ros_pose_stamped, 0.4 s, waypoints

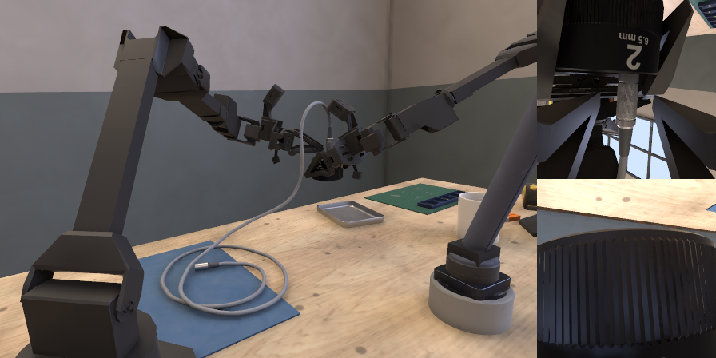R 363 16 152, 76 44 -48, -50 86 0, 62. L 359 10 208, -53 -81 -24, 84 -55 2, 36. Camera -258 422 294, 89 -41 -21, -43 -90 -4
right_pose: {position: {x: 0.3634, y: 0.0159, z: 0.1523}, orientation: {x: -0.225, y: 0.831, z: 0.132, w: 0.492}}
right_gripper: {position: 0.0623}
left_pose: {position: {x: 0.3592, y: 0.0099, z: 0.2078}, orientation: {x: 0.694, y: 0.369, z: -0.541, w: 0.298}}
left_gripper: {position: 0.0360}

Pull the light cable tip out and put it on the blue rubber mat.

right_pose: {position: {x: 0.3634, y: 0.0160, z: 0.1525}, orientation: {x: -0.226, y: 0.831, z: 0.132, w: 0.492}}
right_gripper: {position: 0.0579}
left_pose: {position: {x: 0.3512, y: -0.0025, z: 0.2096}, orientation: {x: 0.698, y: 0.369, z: -0.537, w: 0.299}}
left_gripper: {position: 0.0361}
